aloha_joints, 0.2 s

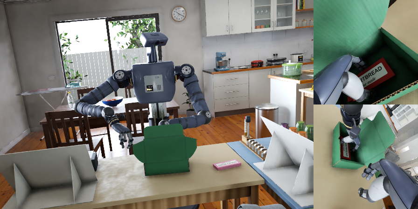R joints 38 57 -56 117 56 -43 -9, 493 -164 139, 25 1 -97, 51 85 14, 29, tips 15 25 124, 23 69 125, 6 69 125, -10 40 66, -21 39 59. L joints 28 18 -58 96 0 -78 63, 513 50 18, 1 0 -100, -100 -7 -1, 57, tips 15 -9 125, 24 -81 125, 6 -81 125, -10 -42 56, -22 -42 51. Torso joints 752. Base. Camera 1851 113 659, -98 -6 -21, -4 99 -9
[0.489, 0.320, -1.017, 1.684, 0.000, -1.361, 1.103, 0.59, 0.015, -0.009, 0.125, 0.024, -0.081, 0.125, 0.006, -0.081, 0.125, -0.010, -0.042, 0.056, -0.022, -0.042, 0.051, 0.659, 1.002, -0.985, 2.035, 0.979, -0.759, -0.157, 0.30, 0.015, 0.025, 0.124, 0.023, 0.069, 0.125, 0.006, 0.069, 0.125, -0.010, 0.040, 0.066, -0.021, 0.039, 0.059, 0.752, 0.000, 0.000, 0.000]

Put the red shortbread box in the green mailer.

[0.489, 0.320, -1.017, 1.682, 0.000, -1.359, 1.103, 0.69, 0.015, -0.002, 0.125, 0.024, -0.088, 0.125, 0.006, -0.088, 0.125, -0.010, -0.043, 0.057, -0.022, -0.041, 0.053, 0.660, 1.002, -0.985, 2.035, 0.980, -0.759, -0.157, 0.30, 0.015, 0.025, 0.125, 0.023, 0.069, 0.125, 0.006, 0.069, 0.125, -0.010, 0.040, 0.066, -0.021, 0.040, 0.059, 0.752, 0.000, 0.000, 0.000]
